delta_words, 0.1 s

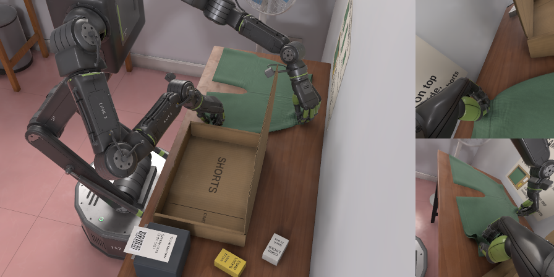R 3 1025 1027, 0 100 1, 84 -1 54, 0, tips 16 44 121, 21 59 125, 4 59 125, -13 56 122, -28 57 109. L 311 1025 1042, 0 100 0, -49 0 87, 0, tips 15 -45 123, 21 -56 125, 4 -54 125, -12 -52 122, -28 -53 110. Base. Camera 1041, 0 73 68, 100 0 0

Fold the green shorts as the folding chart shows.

R down 1 tipaway 0t503525487i498480492m501491496r500498500l500498500 L down 3 away 1 tipaway 0t500499501i500503501m500503501r500504500l501503500 B500500500
